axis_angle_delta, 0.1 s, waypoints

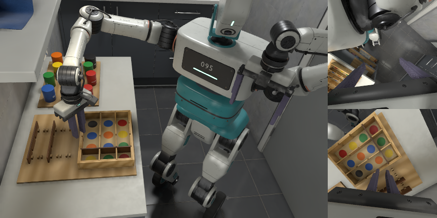R 515 -285 109, 0 1 -100, 100 4 0, 23. L 217 215 333, 0 0 -100, 0 100 0, 128. Base. Camera 933 326 911, -62 -38 -68, -59 80 9

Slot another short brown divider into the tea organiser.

right position: 2.5 -5.1 -0.1; rotation: -0.03 0.00 -1.00 22.1
left position: 0.0 0.0 0.0
base: -0.1 0.0 0.0
